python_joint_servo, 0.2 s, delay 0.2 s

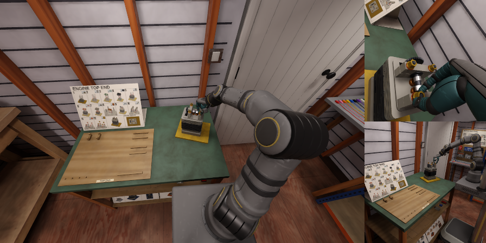R joints 44 17 43 108 18 29 -47, 523 22 229, 1 1 -100, 88 47 1, 4, tips 12 28 105, 13 51 106, 6 38 58. Torso joints 577. Base. Camera 17 154 746, 65 -4 -76, -6 -100 0
arm.servo_j([0.768, 0.298, 0.744, 1.878, 0.310, 0.504, -0.821])
arm.gripper.move(0.004)
arm.move_thumb(0.012, 0.028, 0.105)
arm.move_index(0.013, 0.051, 0.106)
arm.move_middle(0.006, 0.038, 0.058)
torso.move(0.577)
base.move(0.000, 0.000, 0.000)

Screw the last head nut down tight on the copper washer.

arm.servo_j([0.767, 0.298, 0.744, 1.878, 0.309, 0.504, -0.820])
arm.gripper.move(0.006)
arm.move_thumb(0.004, 0.028, 0.104)
arm.move_index(0.022, 0.052, 0.105)
arm.move_middle(0.006, 0.038, 0.057)
